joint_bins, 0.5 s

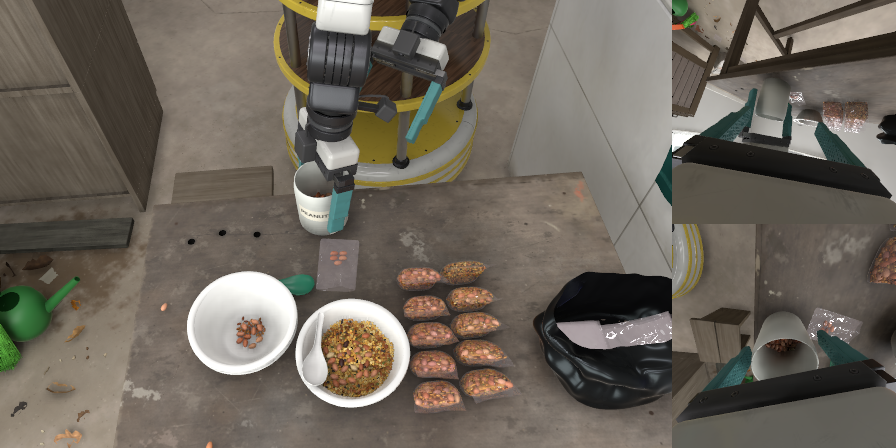R joints 44 60 -17 90 0 19 63, 385 -642 56, -7 -15 -99, 91 -41 0, 110. L joints -63 80 -10 93 -27 -49 14, 393 -505 123, 15 -85 -50, 98 17 0, 110. Camera 797 -1022 744, -42 42 -81, 75 66 -5

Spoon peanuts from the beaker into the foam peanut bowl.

122 103 124 141 128 140 125 255 128 128 128 128 128 128 128 255
